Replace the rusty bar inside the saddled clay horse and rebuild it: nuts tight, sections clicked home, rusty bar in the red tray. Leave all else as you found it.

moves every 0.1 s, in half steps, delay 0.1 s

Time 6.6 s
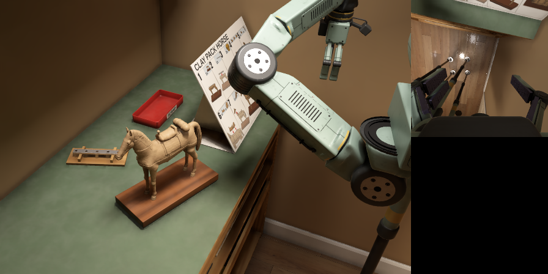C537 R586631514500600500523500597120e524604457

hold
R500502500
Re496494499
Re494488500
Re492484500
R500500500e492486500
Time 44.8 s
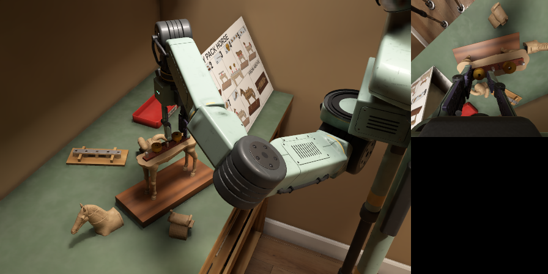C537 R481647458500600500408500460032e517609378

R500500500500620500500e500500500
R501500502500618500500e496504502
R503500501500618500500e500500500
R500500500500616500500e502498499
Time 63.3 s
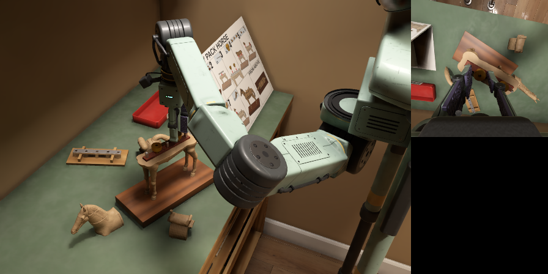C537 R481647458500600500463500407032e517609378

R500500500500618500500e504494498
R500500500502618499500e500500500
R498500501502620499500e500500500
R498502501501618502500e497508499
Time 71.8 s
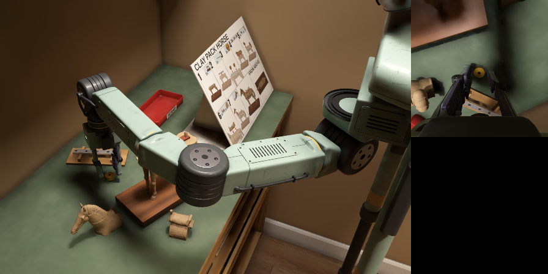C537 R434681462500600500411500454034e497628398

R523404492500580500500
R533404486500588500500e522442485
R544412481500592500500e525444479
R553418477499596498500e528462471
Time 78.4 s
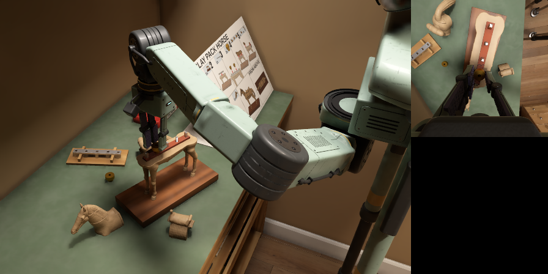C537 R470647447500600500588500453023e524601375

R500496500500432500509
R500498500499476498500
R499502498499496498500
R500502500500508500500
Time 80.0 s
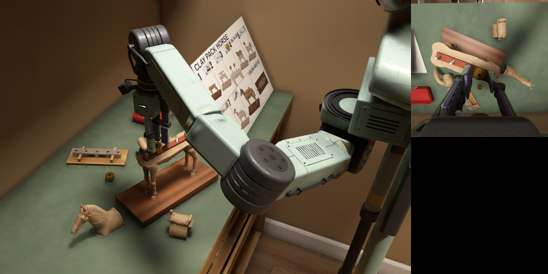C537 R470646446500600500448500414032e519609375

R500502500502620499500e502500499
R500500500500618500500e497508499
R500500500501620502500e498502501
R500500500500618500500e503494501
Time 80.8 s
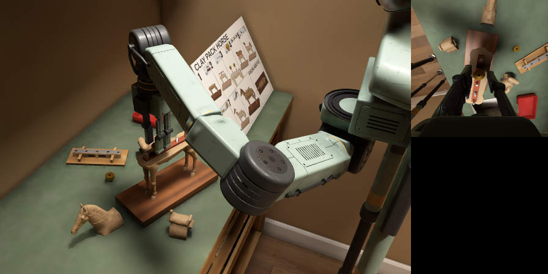C537 R470646447500600500428500569032e519609375

R500500500500616500500e499502498
R500500500500618500500e500498500
R500502500502618499500e496506502
R502500499500610500484
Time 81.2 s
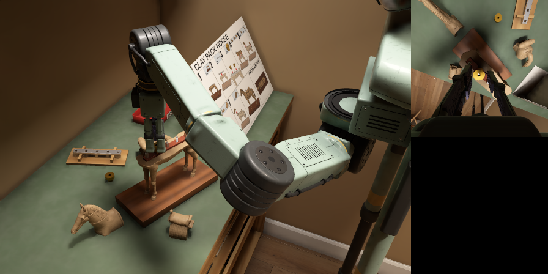C537 R470646447500600500509500600032e519609375

R500500500500568500500
R500500500500524500500
R500500500
R500500500500500500500
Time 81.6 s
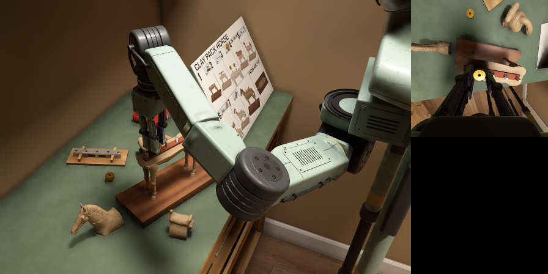C537 R470647447500600500558500581024e518613375

hold
hold
R500500500500500500490
R500500500500492500500
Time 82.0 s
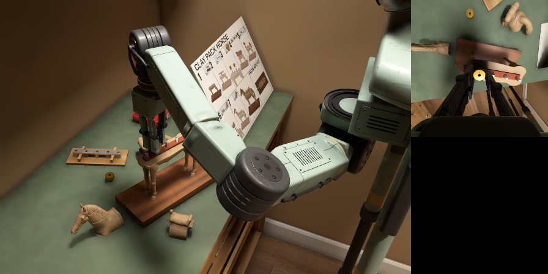C537 R470647447500600500558500581023e518613375

R500498500500450500500
R500498500500406500500
R500498500500384500500e521452503
R498498501500382500500
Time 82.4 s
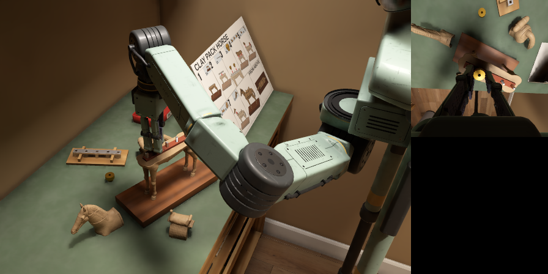C537 R470646447500600500525500597023e520609375

R498498501499384498500
R500498500499382498500e512474506
R500498500498382501500e501496502
R500498500498384501500e498500501
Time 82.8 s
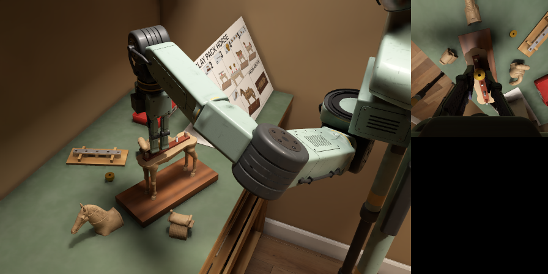C537 R470646447500600501439500580023e524601376

R500498500500384500500e498502501
R500498500500384500500e500494504
R500498500500382500500e498500501
R500498500500384500500e500498500
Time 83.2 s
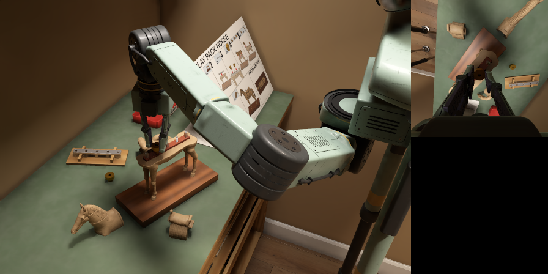C537 R470646447500600500400500503023e524601376

R500498500500382500500e501498502
R500498500500380500500e498502501
R500498500500382500500e503496501
R500498500500384500500e500498500
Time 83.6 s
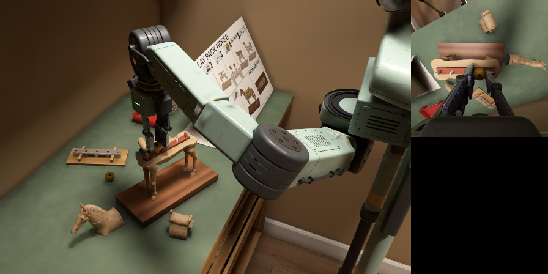C537 R470646446500600500435500424023e524601375

R500498500500382500500e501496502
R500498500500384500500e500500500
R500498500500382500500e496508500
R500498500500380500500e500500500
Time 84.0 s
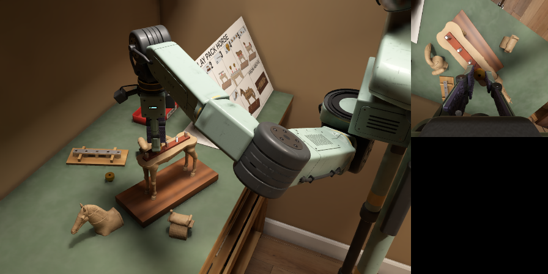C537 R470646446500600500518500402023e524601376

R500498500500382500500e498500501
R500498500500382500500e501496502
R500498500500382500500e501496502
R500498500500390500500
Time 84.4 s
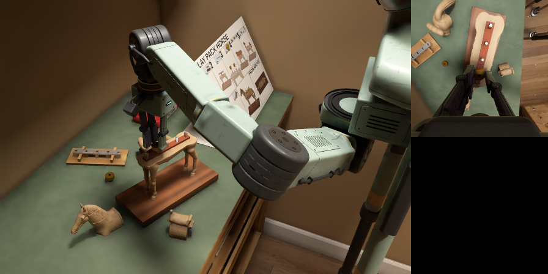C537 R470646446500600500589500453023e524601375

R500498500500430500500
R500498500500478500500
hold
hold
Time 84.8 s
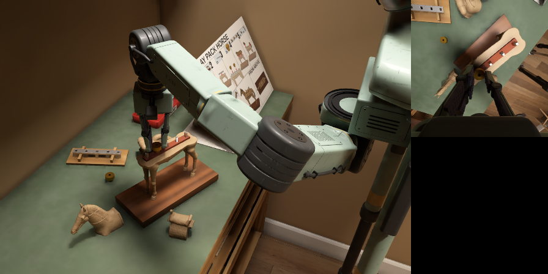C537 R470646446500600500600500504023e525598376

hold
R500498500500500500514
R500498500500500500509
hold
hold
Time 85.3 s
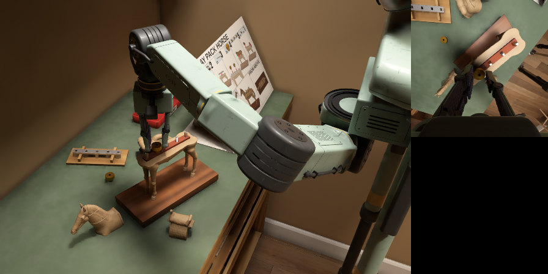C537 R470646447499600500600501505030e526598376

R500500500500526500500e490518498
R500500500500574500500
R500502500500606500500
R500502500500616500500
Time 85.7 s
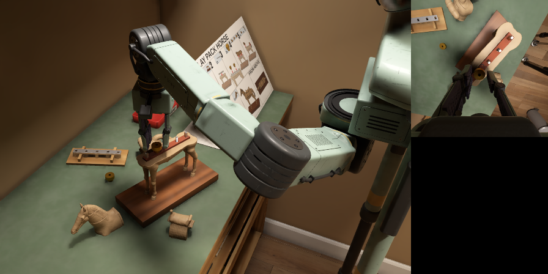C537 R470646446500600500598500478032e524602375

R500502500500618500500
R498500501500616500500e489518501
R500500500500618500500e495504503
R500500500500618500500e501496502
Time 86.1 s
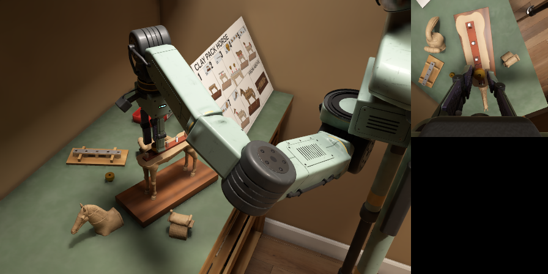C537 R470646446500600500545501411032e520609375

R500500500500616500500e498502501
R500500500500618500500e498500501
R498500501500618500500e503492501
R500500500500616500500e501496502
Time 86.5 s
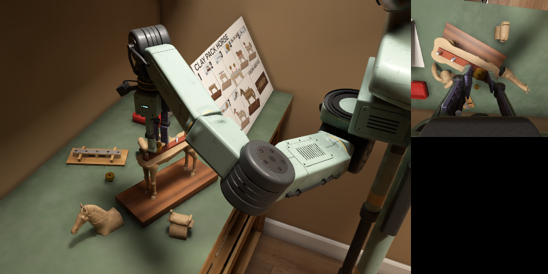C537 R470646446500600500458500409032e519609375

R500500500500620500500e501504497
R501502502502618499500e497506499
R501500502502616499500e500500500
R500500500501616502500e498504501
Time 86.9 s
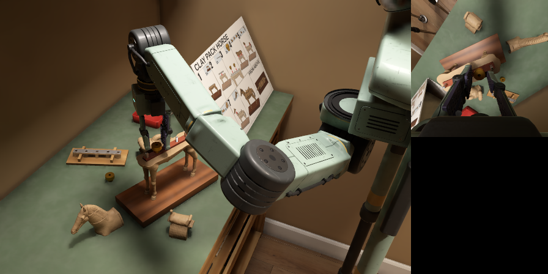C537 R470646447500600500403500477032e519609375

R500500500501616502500e503494501
R500500500500618500500e498502501
R500500500500618500500e498500501
R500502500500620500500e496504502
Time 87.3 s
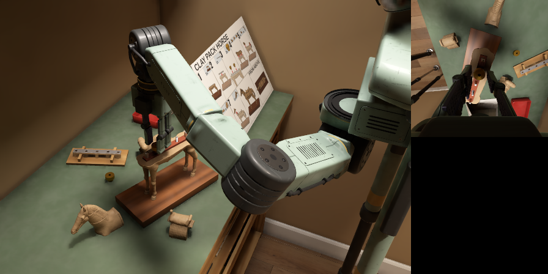C537 R470646447500600500420500560032e519609375

R500500500500620500500e503494501
R501500502500618500500e498502501
R500500500500616500500e500498500
R500500500500616500500
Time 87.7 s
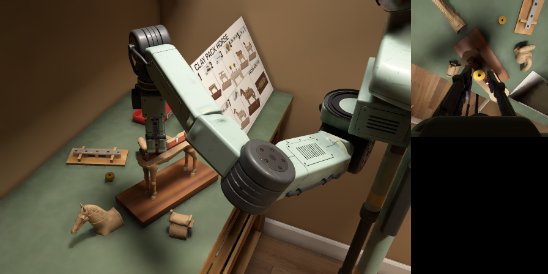C537 R470646447500600500499500600032e519609375

R502500499500590500484e491520500
R500502500500544500500
hold
R500498500
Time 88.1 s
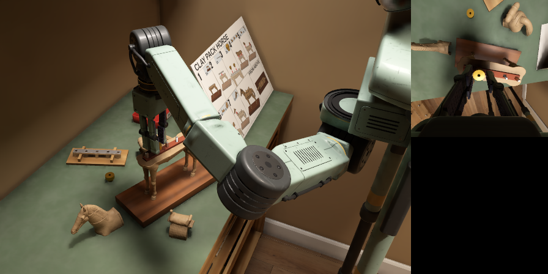C537 R470647447500600500559500581025e518612375

hold
hold
R500498500500500500490
hold
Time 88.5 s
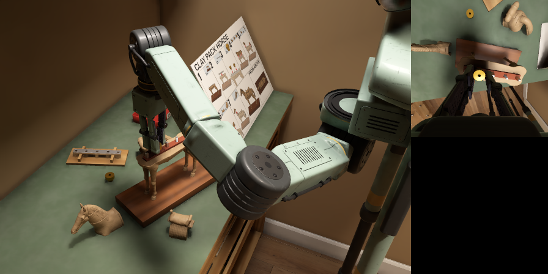C537 R470647447500600500559500581023e518612375

R500498500500472500500
R500498500500424500500
R500498500500392500500
R500498500500386500500e524450504
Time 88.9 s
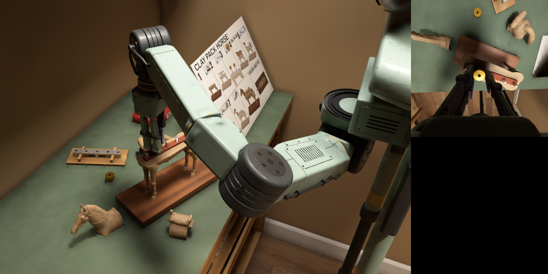C537 R470647447500600500535500594023e519610375

R500498500500384500500
R500498500500380500500e513472505
R500498500500384500500e503494501
R500498500500382500500e498502501
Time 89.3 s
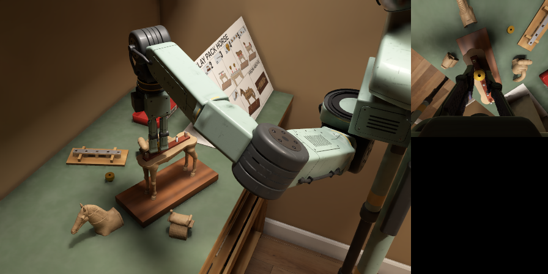C537 R470647447500600500450500587023e524601376

R500498500500382500500e498502501
R500498500500384500500e501496502
R500498500500382500500e498502501
R500498500500382500500e501496502
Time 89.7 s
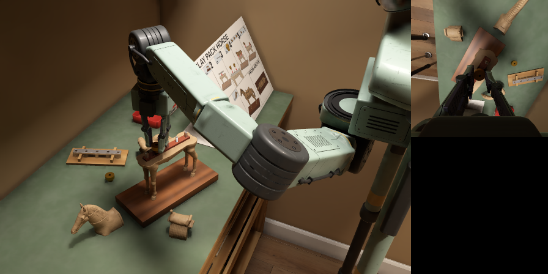C537 R470647446500600500401500514023e524601376

R500498500500384500500e500498500
R500498500500384500500e498500501
R500498500500380500500e501498502
R500498500500380500500e500500500
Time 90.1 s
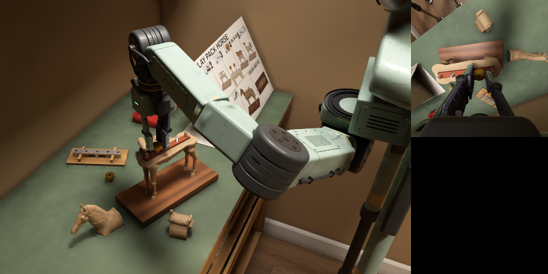C537 R470646446500600500426500432023e524601375

R500498500500384500500e503494501
R500498500500384500500e500500500
R500498500500384500500e496508500
R500498500500382500500e498500501
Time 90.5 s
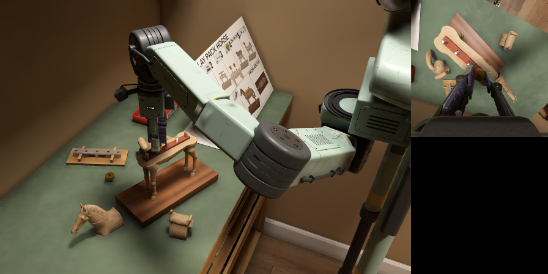C537 R470646446500600500508500400023e524601375

R500498500500382500500e498500501
R500498500500382500500e500494504
R500498500500384500500e499498503
R500498500500380500500e504490503
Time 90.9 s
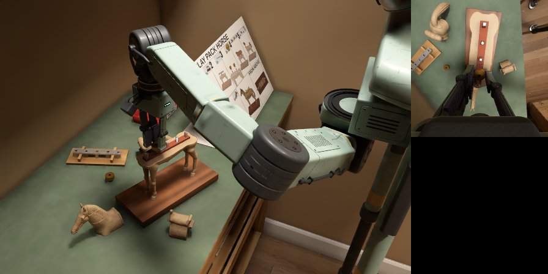C537 R470646446500600500582500443023e524601375

R500498500500410500514e504492503
R500498500500458500509
hold
hold
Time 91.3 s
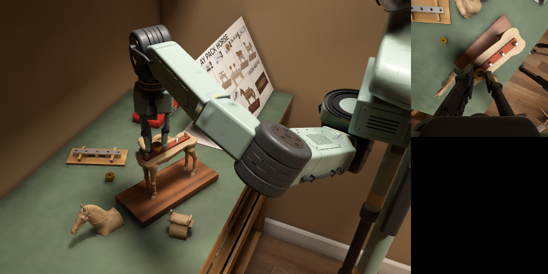C537 R470646447499600500600501504027e525600376

hold
hold
R500500500500526500500
R500500500500574500500
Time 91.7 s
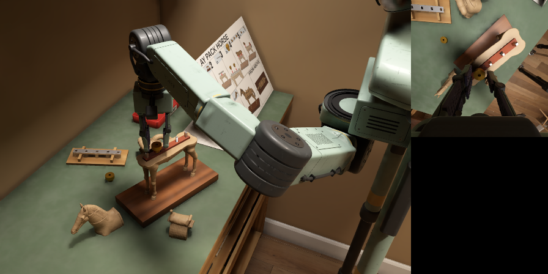C537 R470646446500600500600500502032e525600376

R500500500500606500500
R500500500500616500500
R500500500500620500500e482532500
R500502500500620500500e489518501
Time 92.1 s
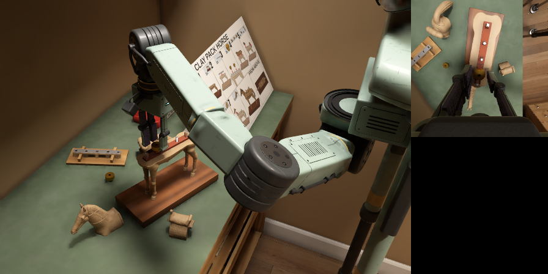C537 R470646446500600500572501431032e521607375

R498502501500620500500e496504502
R498500501500616500500e498502501
R500500500500616500500e503494501
R500500500500618500500e501502497
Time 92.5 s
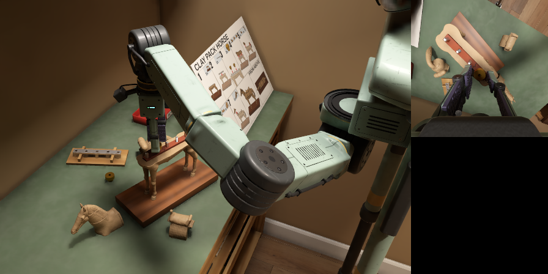C537 R470646447500600500490500401032e519610375

R500500500500616500500e500498500
R500500500500618500500e501502497
R500500500500618500500e504496498
R500500500502620499500e497506499
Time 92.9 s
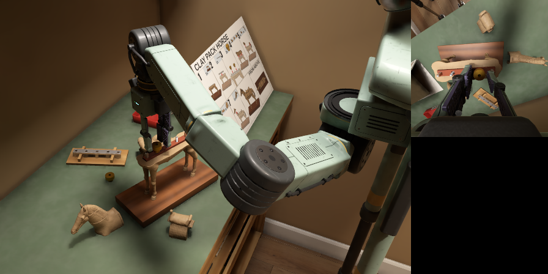C537 R470646446500600500417500445032e519609375

R500500500502620499500e500500500
R499500503501620502500e503496501
R500500500501616502500e503496501
R500500500500618500500e498502501
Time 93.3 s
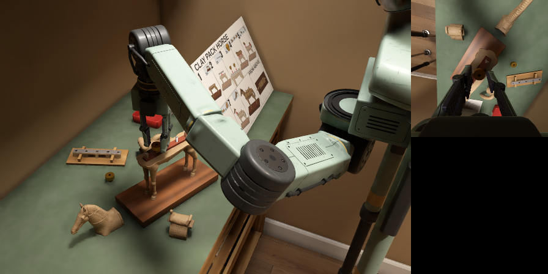C537 R470646447500600500405500532032e520609375

R500500500500616500500e498500501
R501500502500618500500e503492501
R500500500500616500500e498502501
R500500500500616500500e500500500
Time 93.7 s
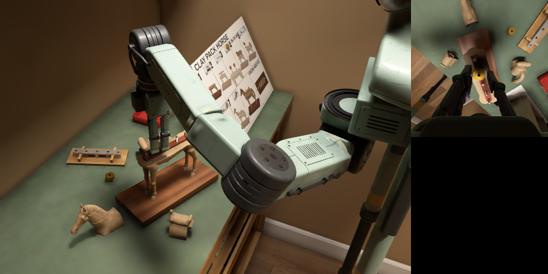C537 R470646447500600500466500594032e520608375

R500502500500618500500e497506499
R502500499500616500500
R500500500500590500484
R500502500500542500500
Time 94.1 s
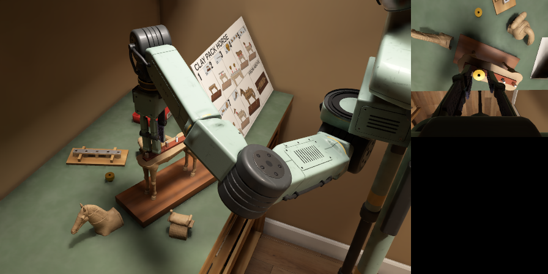C537 R470646447500600500550500587032e518612375

hold
hold
R500498500500500500500
hold
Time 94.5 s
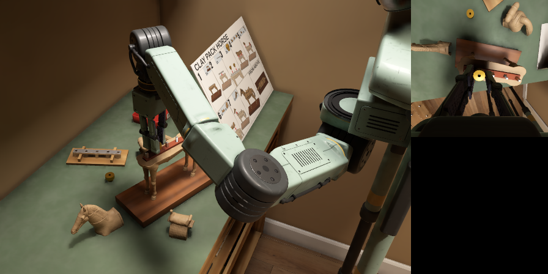C537 R470647447499600500558500581023e517614375

hold
R500498500500500500490
hold
hold
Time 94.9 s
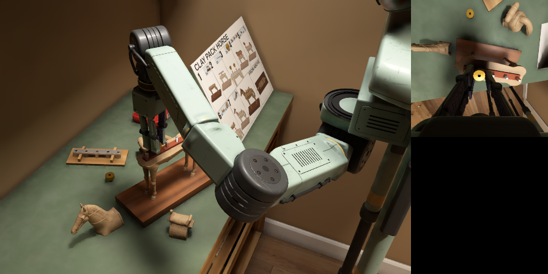C537 R470647447500600500558500581023e517614375

hold
hold
R500498500500450500500e511478499
R500498500500400500500
R500498500500382500500
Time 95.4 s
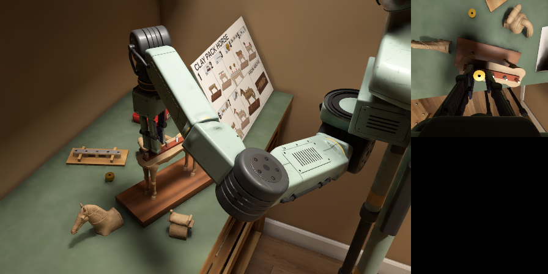C537 R470647447500600500546500589023e518612375

R500498500499382498500e522452505
R500498500499382498500
R500498500500382500500e512476503
R500498500500384500500e505488502
